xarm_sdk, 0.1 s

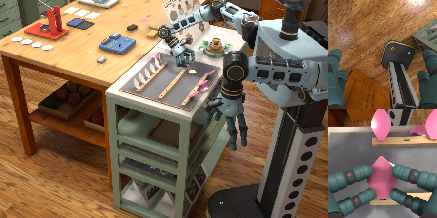R 239 -507 913, -54 47 -70, 66 75 -1, 22, tips 19 -20 109, 19 19 109, -19 18 108, -19 -18 108. L 431 348 1190, 0 0 -100, 24 -97 0, 112, tips 19 66 131, 19 -66 131, -19 -66 131, -19 66 131. Base. Camera 855 1163 1918, -22 -78 -59, -97 25 3
right.set_servo_cartesian([239.4, -507.3, 913.0, -179.5, -45.6, 138.5])
right.set_gripper_position(169)
right.move_thumb(18.6, -19.6, 108.6)
right.move_index(18.6, 18.8, 108.8)
right.move_middle(-18.6, 17.6, 108.1)
right.move_ring(-18.6, -17.7, 108.1)
left.set_servo_cartesian([430.6, 348.2, 1189.8, 179.8, 0.1, 14.1])
left.set_gripper_position(850)
left.move_thumb(18.6, 66.1, 131.0)
left.move_index(18.6, -66.1, 131.0)
left.move_middle(-18.6, -66.1, 131.0)
left.move_ring(-18.6, 66.1, 131.0)
base.move(0.0, 0.0, 0.0)

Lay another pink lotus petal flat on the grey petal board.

right.set_servo_cartesian([242.3, -509.3, 906.1, -179.4, -45.1, 138.4])
right.set_gripper_position(55)
right.move_thumb(18.6, -17.8, 107.2)
right.move_index(18.6, 14.4, 106.5)
right.move_middle(-18.6, 15.4, 107.2)
right.move_ring(-18.6, -15.3, 106.5)
left.set_servo_cartesian([430.7, 348.1, 1189.8, 179.8, 0.1, 14.1])
base.move(-0.2, -0.1, 0.0)
